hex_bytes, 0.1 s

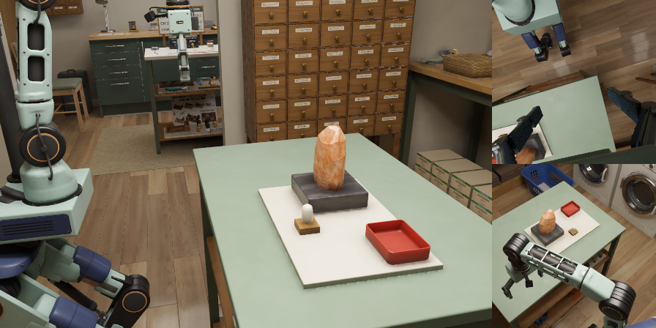R -185 234 1247, 0 100 0, -17 0 99, 138. Base. Camera 499, -1 38 93, 100 3 0

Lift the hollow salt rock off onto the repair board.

8008008008008008000008BC74B803
